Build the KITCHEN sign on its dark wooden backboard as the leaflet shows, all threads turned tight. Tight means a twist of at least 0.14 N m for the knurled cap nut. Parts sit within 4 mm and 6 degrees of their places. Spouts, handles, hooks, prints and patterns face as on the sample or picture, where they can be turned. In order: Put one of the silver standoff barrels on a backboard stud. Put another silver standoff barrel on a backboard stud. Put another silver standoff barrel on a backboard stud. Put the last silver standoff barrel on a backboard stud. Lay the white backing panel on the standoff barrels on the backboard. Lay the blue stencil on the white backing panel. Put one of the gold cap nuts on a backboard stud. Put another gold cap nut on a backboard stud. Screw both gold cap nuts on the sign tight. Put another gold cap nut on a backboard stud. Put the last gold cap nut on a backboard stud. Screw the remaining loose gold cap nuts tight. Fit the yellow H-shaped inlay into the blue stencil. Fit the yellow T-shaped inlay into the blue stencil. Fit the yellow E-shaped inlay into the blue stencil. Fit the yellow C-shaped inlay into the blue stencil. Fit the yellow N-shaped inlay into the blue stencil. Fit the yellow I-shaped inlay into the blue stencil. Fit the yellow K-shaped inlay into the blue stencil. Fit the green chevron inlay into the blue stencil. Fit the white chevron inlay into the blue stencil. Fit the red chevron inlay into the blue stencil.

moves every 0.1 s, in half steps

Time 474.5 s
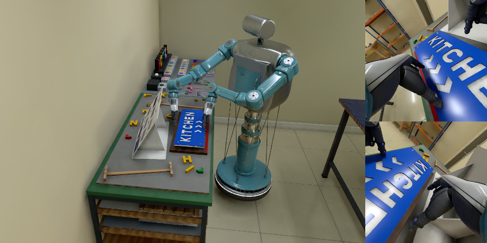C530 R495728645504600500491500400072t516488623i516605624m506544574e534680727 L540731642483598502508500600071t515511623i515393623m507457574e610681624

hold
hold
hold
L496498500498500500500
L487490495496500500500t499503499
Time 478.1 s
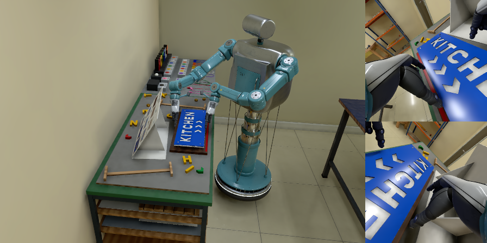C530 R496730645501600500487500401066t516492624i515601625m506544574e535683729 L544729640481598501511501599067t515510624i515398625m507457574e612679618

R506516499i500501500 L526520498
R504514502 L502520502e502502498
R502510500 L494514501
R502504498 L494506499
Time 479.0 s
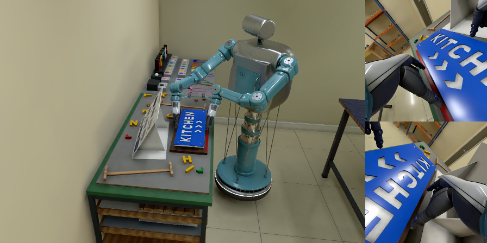C530 R498733645501600500488500401066t515491624i515601625m506544575e536685729 L545733639481598502512500599066t515509624i515398625m507457574e613680617

R518500500 L482500504
R516500499 L484498501
R514502499500498498500t502500500 L488498503
Rt504500500 Lt504500500
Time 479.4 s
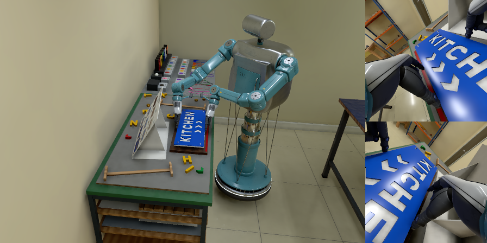C530 R500733645501600500487500401066t511492624i513601625m506544575e536686731 L543733640482598502512500599066t511509624i512398624m507457574e612680619

R510502501t506500500 L492498505t506500501i504499501
Rt507499500i504502500 L492498505t507500501i505500501
L492498505t508500501i506500501
Rt508499500i505501500 L494500505t509500501
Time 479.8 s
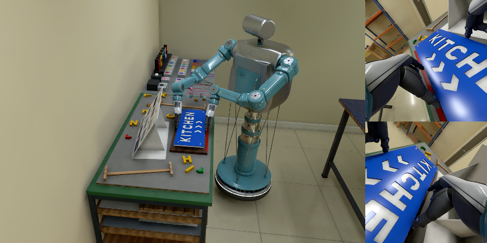C530 R500733645501600500487500401066t511493624i512603624m506544575e536686731 L543733640482598502512500599066t511508624i512397624m507457574e612680619

Rt509499501i506500501 Lt510500501i507501501
Rt510498500
Rt510498500i506499501 Lt510501500
R510504499t510498499i506499501 L490498503t510501500i506502501
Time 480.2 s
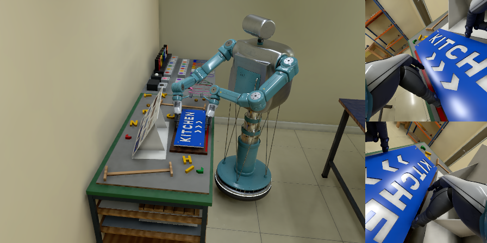C530 R500733645501600500487500401066t512493624i514603624m506544575e536686731 L544734640482598502512500599066t512508624i514397624m507457574e612680619

Rt511498499i506499501 Lt510501500i506503501
R506504499t510494498i506503500 L494498503t511505499i507500500
R500504498t511493498 L502498502t511505499i507500501
R492504499t511494498i506503500 L512498501t511505499i506501501
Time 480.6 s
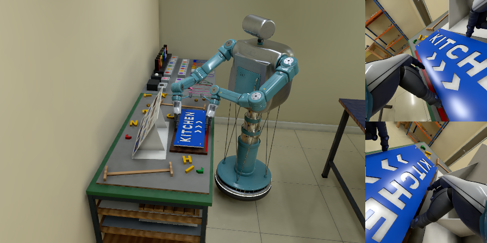C530 R499733646501600500488500401068t516491623i516604625m506544575e536686731 L544734640482598502512500599068t515510624i516397624m507457574e612680618

R484502501t511497498i504503499 L520498502t510505498i505503501
R482500504t509499499 L524498500t506505498
R486498503t505501500i498501499 L522498498i498498500
R490486501t499502501i496500500 L514488497t494500500i495495498
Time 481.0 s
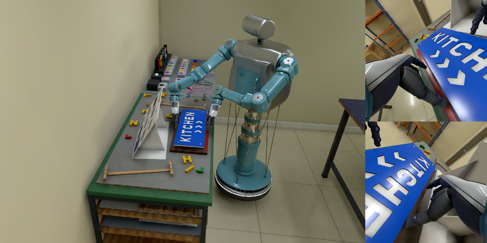C530 R496733646502600500488500401071t526489622i520606624m506544575e535684729 L549733640481598502513500599072t524515622i521399625m507457574e615681616

R494466499t493499501i495500500 L506468499t492498501i495495499
R498462500t492498501i497499500 L500464500t493498501i497497499
Rt494498500 L500478500t496498501
R500496500t497499500
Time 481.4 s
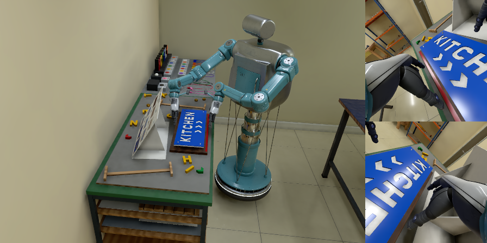C530 R495727646502600500488500401071t519488623i515605624m506544575e534682730 L549728640481598502513500599073t516513623i516394624m507457574e615679614

Rt496500500
R500500500t497500500
Rt498500500
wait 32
Ri502500500m500500509
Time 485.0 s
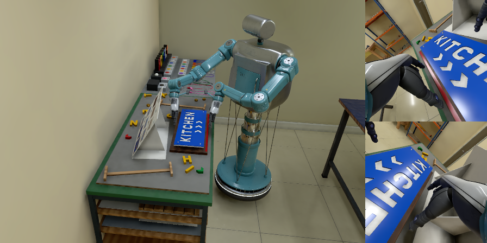C530 R495728646502600500488500401072t515488623i515605624m506544575e534682729 L549728640481598502513500599072t516512623i516394624m507457574e615679614

Ri505501501m499512532
Ri507501501m499541547
Ri506500501m500555538
Rm501549518
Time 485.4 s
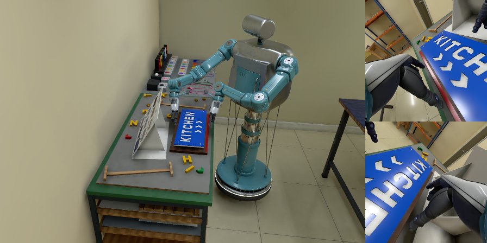C530 R495728646502600500488500401089t515488623i522606624m505577622e534682729 L549728640481598502513500599072t516512623i516394624m507457574e615679614

Rm501528503
Rm501512500
hold
R501490508500502500500t500505501i500496501m500494500
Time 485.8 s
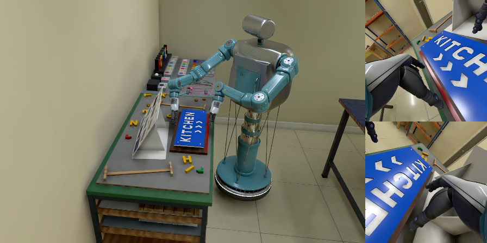C530 R495728646502600500488500401096t515488623i523605624m506605625e534682729 L549728640481598502513500599072t516512623i516394624m507457574e615679614

R500472526500504500500t500510501i500490501m500489500
R499464552500506500500t500513501i500487501m500489500
R502474582500508500500t500513500i500489500m500488500
R503486600500510500500t500512500i500490500m500488500
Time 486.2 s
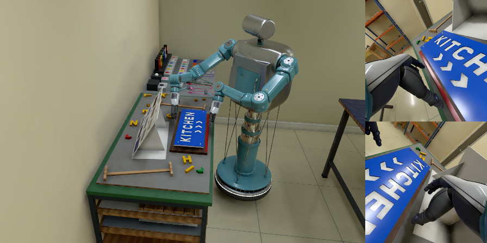C530 R495722656501600500484500401076t515501624i523592626m506593625e532685741 L549728639481598502513500599072t516512623i516394624m507457574e615679614

R504494608500512500500t500513500i500490500m500488500
R504498608500512500500t500513500i500490500m500488500
R502502608500512498500t500505500i500490500m500495500
R494502607502512498500t500503500i500496500m500495500
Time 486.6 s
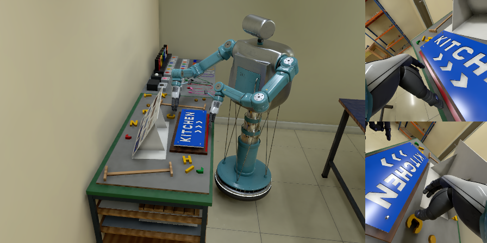C530 R496721679501600499475499403049t515515624i523580626m506579626e534688764 L549728640481598502513500599072t516512623i516394624m507457574e615679614

R482504606502512500500t500503500i500496500e513482595
R469508601500514500500t500501500m500498500
R458512592500520500500t500506499i500495499m500496499
R449514579502528500500t500499500i500499500m500499500
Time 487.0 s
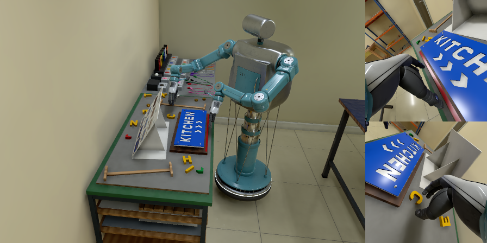C530 R490723700501600499464499407044t515517624i523575626m506576625e537685781 L549728640481598502513500599072t516512623i516394624m507457574e615679614

R442514566502534500500t500501500
R435514554500536500500
R430516547500538500500
R427518541500538502500
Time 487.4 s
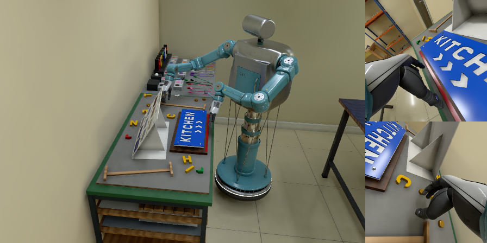C530 R477726712501600499442500419043t515518624i523575626m506575625e538684785 L549728640481598502513500599072t516512623i516394624m507457574e615679614

R427518537502538502500
R425516533502538502500
R425518533500538500500
R425518533500536502500
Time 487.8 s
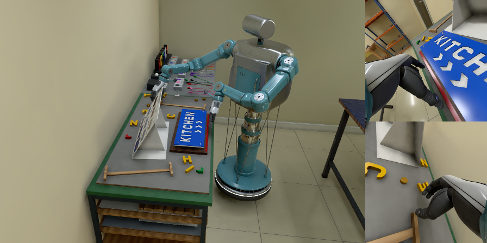C530 R461729720501600499422500438043t515518624i523575626m506575625e536684780 L549728640481598502513500599072t516512623i516394624m507457574e615679614

R425516531502536502500
R430516529502534502500
R442514523500530502500
R459510518500520502500
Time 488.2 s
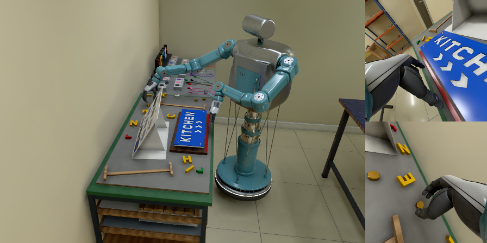C530 R447733726501600499409500458043t515518624i523575626m506575625e532683771 L549728639481598502513500599072t516512623i516394624m507457574e615679614

R481504508502510502500
hold
hold
R500500500
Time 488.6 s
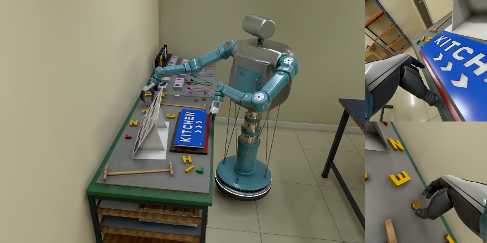C530 R444733727500600500407500462043t515518624i523575626m506575625e531682769 L549728640481598502513500599072t516512623i516394624m507457574e615679614

R498502500t500502500i500497500m500497500
R500518502t500504500i500494500m500495500
R502538502t500504500i500494500m500495500
R502544502t500504500i500494500m500495500
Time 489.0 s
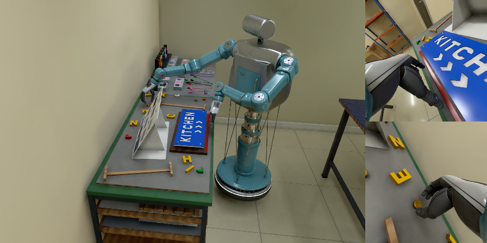C530 R444737727500600500407500462035t515521624i523570626m506571626e531683768 L549728640481598502513500599072t516512623i516394624m507457574e615679614

R502538500t500504500i500494500m500495500
R500522500t500504500i500494500m500495500
R500510500t500504500i500493500m500495500
Rt500504500i500493500m500495500
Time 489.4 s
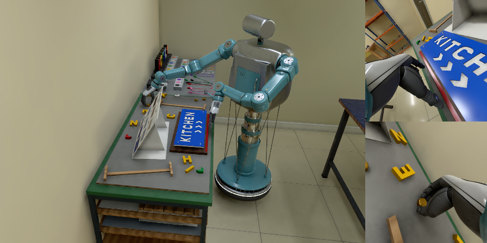C530 R444742727500600500407500462025t516525624i523564626m506565626e532684766 L549728640481598502513500599072t516512623i516394624m507457574e615679614

Rt499504500i500498500m500495500
Rt500499500i500499499m500494500
Rt500504499i500495498m500499499
Rt501510498i499492498m500497498
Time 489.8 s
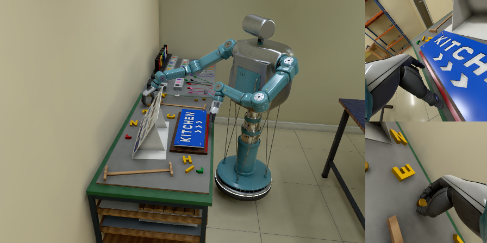C530 R444742727500600500407500462022t515524625i524561626m506561626e532684766 L549728640481598502513500599072t516512623i516394624m507457574e615679614

R500500500t501515496i499492498m500496497
Rt501513497
Rt501513497m500495498
hold
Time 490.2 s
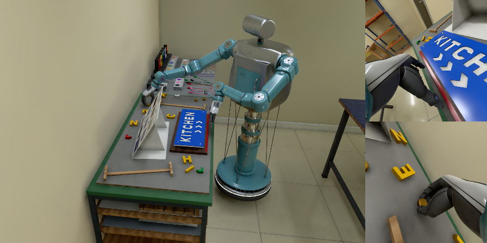C530 R445742727500600500407500462020t515526624i524560626m506562625e532684766 L549728640481598502513500599072t516512623i516394624m507457574e615679614

R506490495498498500500t502513497i499492498 L504486504
R519466488498492500500t502514497 L511454509e491478491
R538454476500486500500m500494498 L518424516e482452482
R561458460500478500500t502515496i498492497 L522404520e468408475
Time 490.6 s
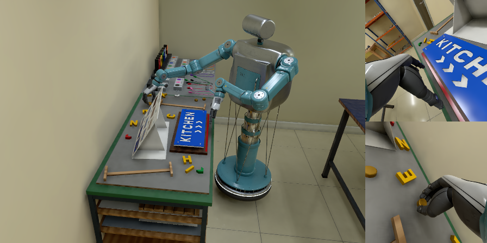C530 R448737725499600500409499457020t515526624i525560626m506562625e533685771 L551719641481598502513500599072t516512623i516394624m507457574e613675613

R580472448500472498500t502516496i497491497m499493497 L526398522e464374475
R587480444500470498500t502517496 L528396521e468364483
R587482444500470500500 L526404520e479380492
R589484441500470500500m500493497 L522418518e488402499
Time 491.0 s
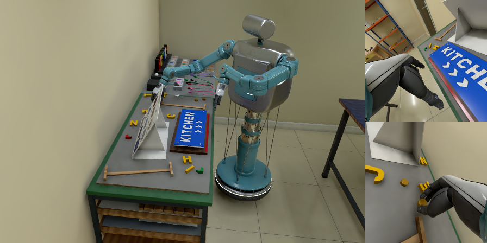C530 R466732714499600500420500440019t515527625i524560626m506561625e537687778 L557698646480598502513501599072t516512623i516394624m507457574e607649609

R587484442500468498500 L515440513e494432503
R587484444500468498500 L509470507e498466502
R587484444500470498500
R587482442500470498500
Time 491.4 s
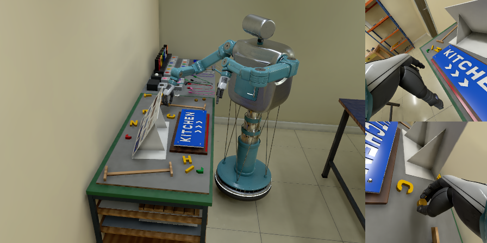C530 R484728702500600500435500424019t515527625i524560626m506561625e540689780 L559690648481598502513500599072t516512623i516394624m507457574e606640609

R587482442500470498500
R587484444500470500500
R585484444498470500500
R585482444498470498500
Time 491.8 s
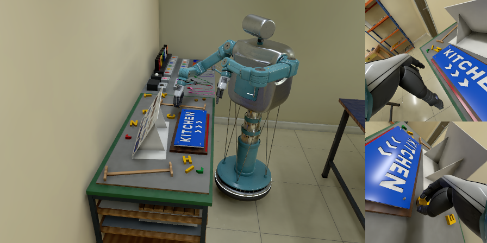C530 R500725691499600500451500413019t515527625i524560626m506561625e540691777 L559690647481598502513500599072t516512623i516394624m507457574e606640609

R587482442500470498500
R587484442500470500500
R587484444500470500500
R585482444500470498500
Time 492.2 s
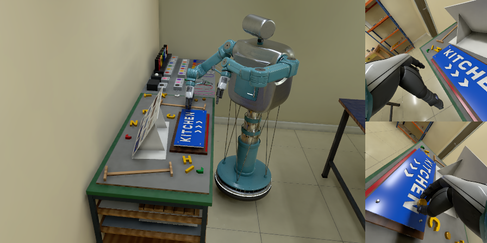C530 R521721678500600500474500403019t515527625i524560626m506561625e540694769 L559690647481598502513500599072t516512623i516394624m507457574e606640609

R585484444500470498500
R583486444500470500500
R576492451500472500500
R561504460500478500500
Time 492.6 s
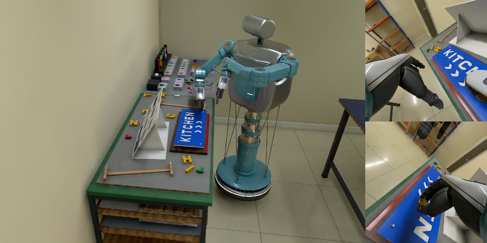C530 R538719666500600500495500400019t515527625i524560626m506561625e540696758 L559690647481598502513500599072t516512623i516394624m507457574e606640609

R540512474500484498500
R519508488
hold
hold
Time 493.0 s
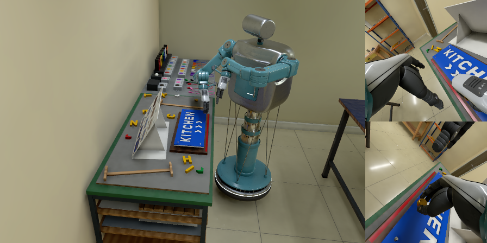C530 R544720663500600500502500400019t515527625i524560626m506561625e541697754 L559690648481598502513500599072t516512623i516394624m507457574e606640609

hold
B500500497
B501500489
B502500475
B502501461
